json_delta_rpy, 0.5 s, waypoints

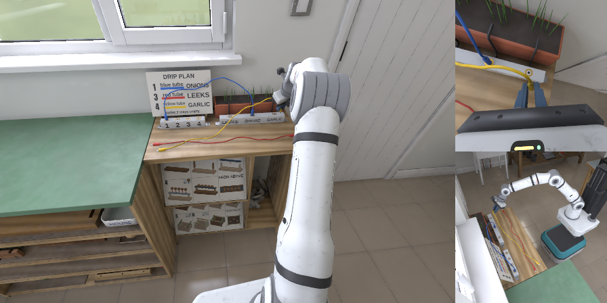R 769 -263 101, 49 -8 -87, 20 -96 21, 12. Camera 6 134 566, 73 -14 -66, -19 -98 0

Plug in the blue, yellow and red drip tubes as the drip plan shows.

{"arm": {"position": {"x": 36.9, "y": 2.3, "z": -15.9}, "rotation": {"roll": 14.2, "pitch": -13.4, "yaw": -15.7}, "grip": 0.00}}
